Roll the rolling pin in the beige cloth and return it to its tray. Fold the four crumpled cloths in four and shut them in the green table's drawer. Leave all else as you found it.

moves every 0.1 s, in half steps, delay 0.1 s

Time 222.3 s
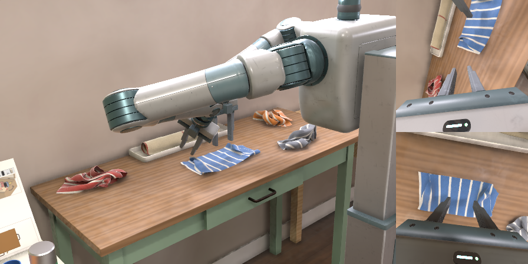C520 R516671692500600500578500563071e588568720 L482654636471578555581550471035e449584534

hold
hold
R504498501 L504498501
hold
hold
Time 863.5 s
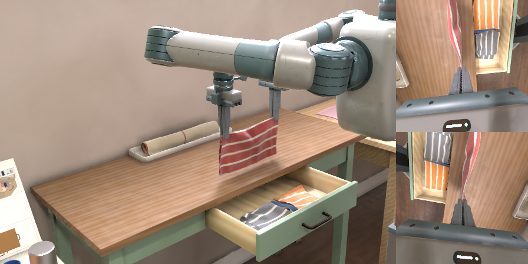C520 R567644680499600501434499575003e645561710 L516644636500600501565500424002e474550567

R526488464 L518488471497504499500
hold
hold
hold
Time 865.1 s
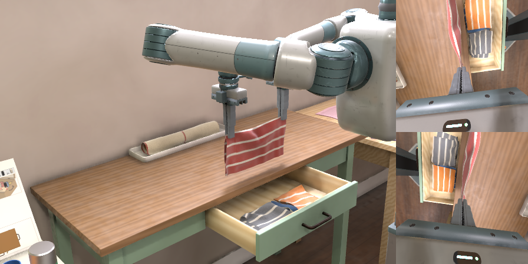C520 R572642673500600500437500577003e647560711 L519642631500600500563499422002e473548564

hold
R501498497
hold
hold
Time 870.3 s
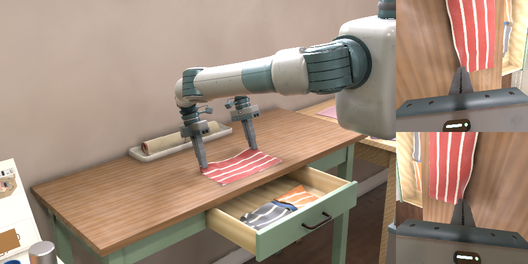C520 R548683702522594473441535573003e609590691 L496683660522594474559466427002e496586599

hold
hold
hold
R501498497503500501507 L503498497501500502510
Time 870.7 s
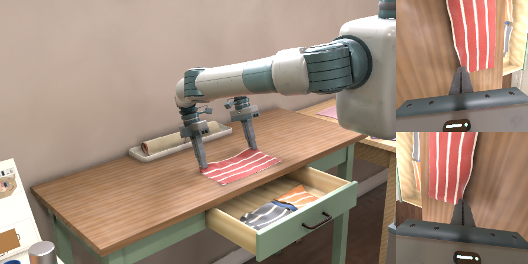C520 R548683702522594473440535573003e608591691 L496684660522594474559466427002e497586600

R503496497503500501517 L503496497501500502517
R504494499504500501500 L503494497
R504494499505500503509 L503494497503500503510
R504494499 L501492497
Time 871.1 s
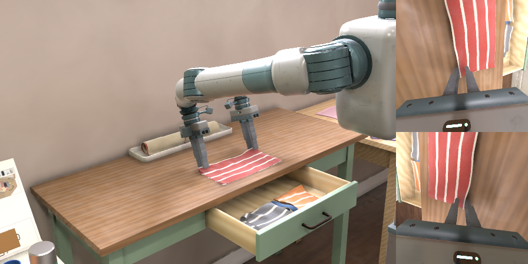C520 R547683702521594474440533573020e609590692 L496683660521594474559467427019e496586599

R502492499503502503503 L501490497503500503500
R502484499506502504500 L500482500506500504500
R500474500511502507500e521474520 L500474500509500508504e478470484
R500458500514500510500 L499458503514500510500e467454475
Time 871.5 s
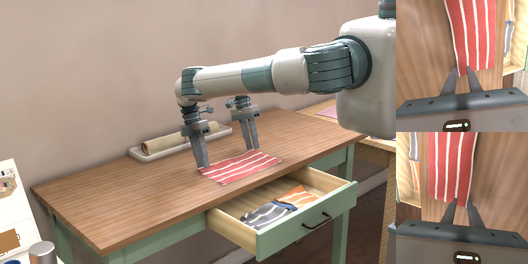C520 R547682702520595476440531574032e611589693 L496682660519595476560469426029e495585598

R500448500514500512503 L498446501514500512503
R498442501514504512500 L498444501516498510500
R498448501514512510503 L499448498517494507507
R496454495513524508500 L496458489518490505500
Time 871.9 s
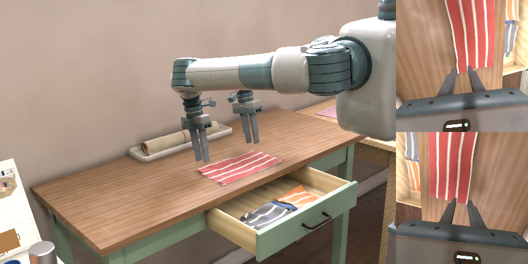C520 R547676703514598484439521577035e618582699 L495675661513598483562479424036e488576593

R492460488513536506504 L493462479519486500507
R491464478512544504500 L488466462520482498500
R486464471510548505503e506474506 L486466450522480495507
R486468463509548503500 L484470438522480495500
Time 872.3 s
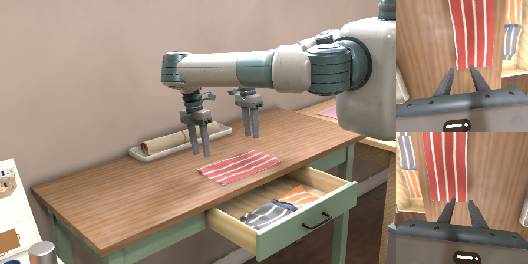C520 R546669702508599490452512587042e623577702 L494669658512599494567487427050e481570582

R484470459509548503503 L484472432522480495507
R484474457511548503500 L486476431522480495500e455486388
R482478458512548504503e485484494 L489480434522480495507e459488387
R482484458512548504500e481486494 L494486443522480495500e471496398
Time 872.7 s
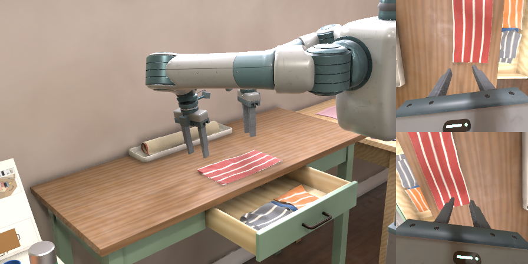C520 R543664696503600495477506597048e623573703 L491665648514599508575495434064e472567564

R483488461509548503503e479484492 L501488451523482493505e479502404
R485496461505546503500e475498489 L508494460525482492500
R488498462503544501500 L514494466526482489506
R488498464500544500500 L519494468527480487500
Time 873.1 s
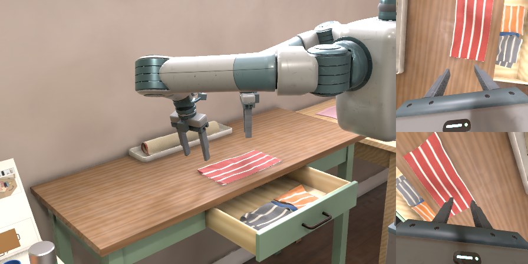C520 R540662689501600500503500600054e621570702 L490663640516596522581500442076e467566547

R490502463500544500505 L525494469529480486505
R488504464500544500500 L529496467529482486500
R488504462500542500503 L534494468531482486506
R488506464500542500500 L537496467529482486500
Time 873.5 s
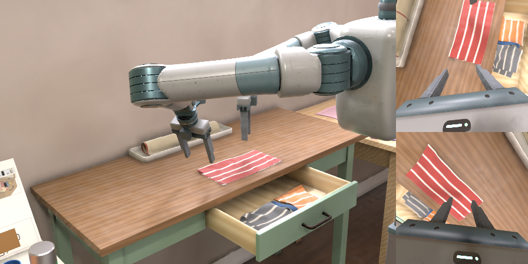C520 R538663683501600500527500596059e618571701 L493663635518590539587503451087e466569531

R488508464500542500503 L540498468529480486506
R488510464500544500500e474508485 L544498467529482486500
R488512464500544500500 L548500467531482486505
R488516464500544500500 L552500466531482486500
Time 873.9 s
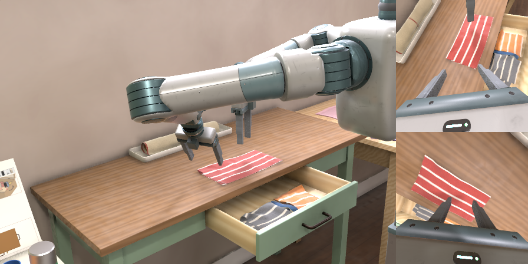C520 R535664678501600500549499587065e614573699 L499663630520581555592504462099e467574517

R486518463500542500505 L556502467530482484506
R486522463501542502500 L559504468529482486500
R487524466501540502500 L557506469527482487500e532566431
R492518475501530502500 L543504477520486491500e524548450
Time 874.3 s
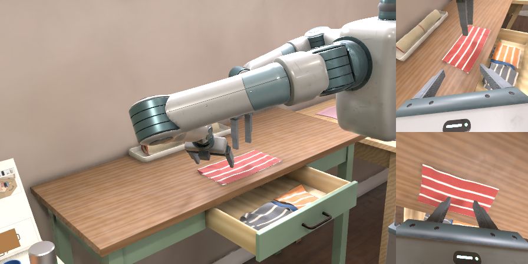C520 R533667672501600500569499572070e610575696 L507663625519569570596502472111e471583503

R498510486 Le513524475
L511496496506498498500
hold
hold
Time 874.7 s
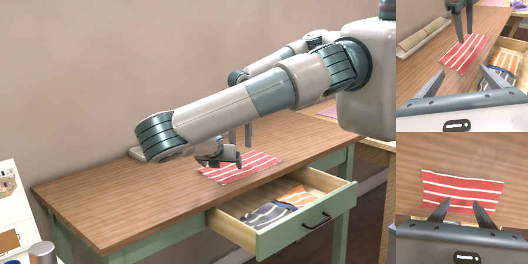C520 R531670668500600500578499563070e608577695 L512664622517562576598500478111e474589497

hold
L502498499
hold
R504498501
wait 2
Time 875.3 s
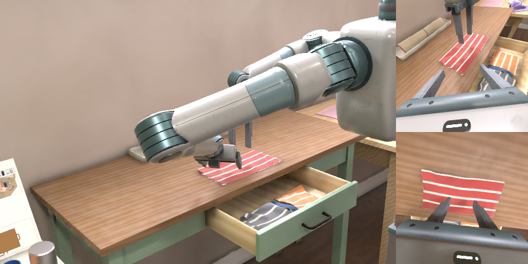C520 R531670668500600500578500563070e608577695 L512664622518562577597500477111e474588496

hold
hold
R504508499
R504520499
R504536499
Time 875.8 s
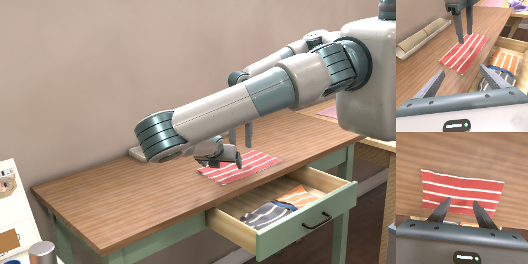C520 R532670669500600500578500563070e609577695 L512664622518562577597500477111e474588496

R504548499
R501556497e489532487
R501560497
R503552497
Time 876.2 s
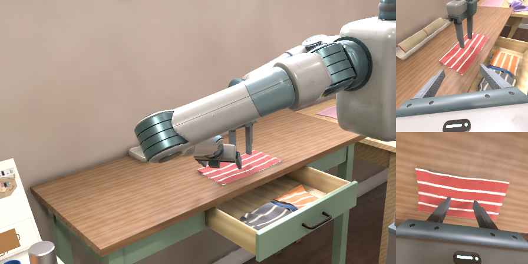C520 R532678669500600500578500563070e608581694 L512664622518562577597500477111e474589496

R503540497
R504524499
hold
R502502499498500501500
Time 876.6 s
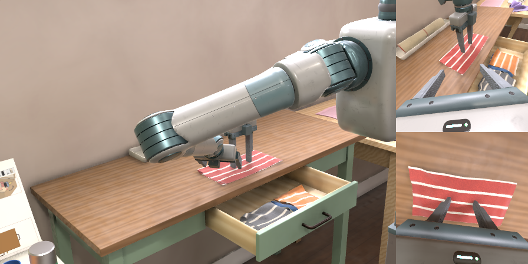C520 R532685668500600500578499563070e607586692 L512664622518562577597500477111e474589496

R502498499
hold
hold
R503500501
R502502499
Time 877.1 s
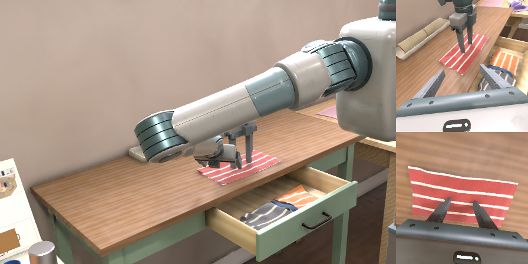C520 R532685668500600499578500563070e607586692 L512664622518562577597500477111e474589496

R502504499
R504506499
R504508499
R504508499
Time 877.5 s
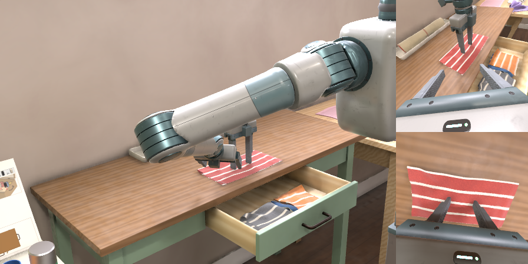C520 R532686668500600499578500563070e607587692 L512664622518562577597500477111e474589496

R502508499
R502508499
R502506499500500500492
hold
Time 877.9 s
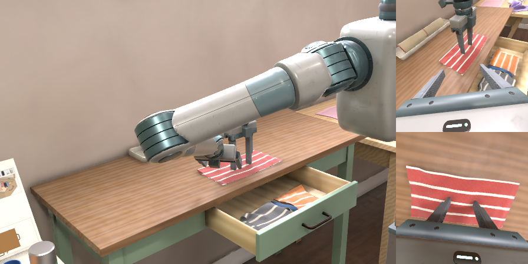C520 R532687668500600500578500563070e607587691 L512664622518562577597500477111e474589496

hold
R504504499
R504504499500500500492
hold
hold
